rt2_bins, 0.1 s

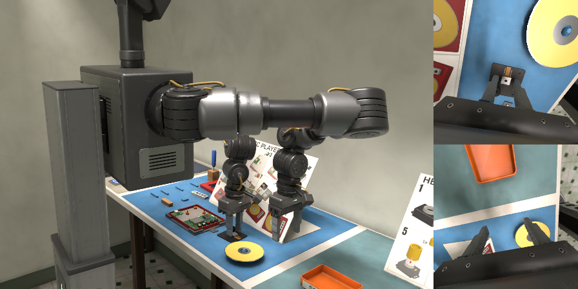R 399 -238 102, 0 0 -100, -100 -9 0, 76. L 368 -25 25, 0 0 -100, -98 -18 0, 32. Base. Camera -322 -976 622, 53 81 -25, 84 -54 1

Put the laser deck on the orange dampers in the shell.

0 128 128 128 128 128 128 79 128 128 127 128 128 128 182 128 128 128
